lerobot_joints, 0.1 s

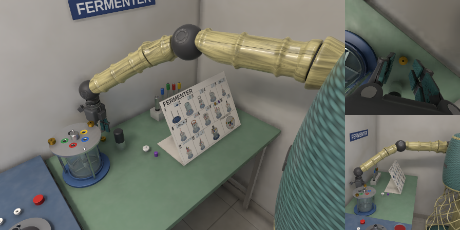R joints 92 6 38 44 -46 -59 20, 985 -98 63, -1 0 -100, 8 -100 0, 46. Torso joints 749. Base. Camera 208 408 784, 46 -66 -59, -83 -56 -2
{"j1.pos": 91.7, "j2.pos": 5.5, "j3.pos": 38.1, "j4.pos": 43.7, "j5.pos": -46.3, "j6.pos": -58.9, "j7.pos": 20.0, "grip.pos": 41, "t1.pos": 748.5, "forward.pos": 0.0, "left.pos": 0.0, "turn_left.pos": 0.0}

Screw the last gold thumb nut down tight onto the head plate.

{"j1.pos": 90.8, "j2.pos": 5.2, "j3.pos": 38.1, "j4.pos": 42.5, "j5.pos": -46.2, "j6.pos": -58.9, "j7.pos": 18.7, "grip.pos": 41, "t1.pos": 748.7, "forward.pos": -0.1, "left.pos": 0.0, "turn_left.pos": 0.0}
